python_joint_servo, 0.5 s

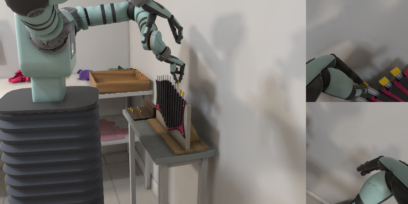R joints 134 113 -108 133 -114 85 -159, 359 -336 483, 0 0 -100, 100 0 0, 81, tips 13 -10 103, 18 89 104, 3 90 105. L joints 99 28 -96 99 86 -98 140, 489 5 281, 8 9 -99, -98 -19 -9, 0, tips 13 -33 105, 14 -46 106, 5 -38 52. Torso joints 362. Base. Camera 201 -1249 581, 14 95 -29, 99 -15 0
right.servo_j([2.336, 1.974, -1.889, 2.316, -1.985, 1.490, -2.771])
right.gripper.move(0.081)
right.move_thumb(0.013, -0.010, 0.103)
right.move_index(0.018, 0.089, 0.104)
right.move_middle(0.003, 0.090, 0.105)
left.servo_j([1.732, 0.492, -1.682, 1.734, 1.496, -1.714, 2.441])
left.gripper.move(0.000)
left.move_thumb(0.013, -0.033, 0.105)
left.move_index(0.014, -0.046, 0.106)
left.move_middle(0.005, -0.038, 0.052)
torso.move(0.362)
base.move(0.000, 0.000, 0.000)

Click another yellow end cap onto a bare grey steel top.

right.servo_j([2.335, 1.973, -1.889, 2.315, -1.985, 1.489, -2.770])
left.servo_j([1.708, 0.479, -1.694, 1.722, 1.466, -1.704, 2.448])
left.move_thumb(0.015, -0.041, 0.103)
left.move_index(0.015, -0.038, 0.103)
left.move_middle(0.005, -0.037, 0.054)
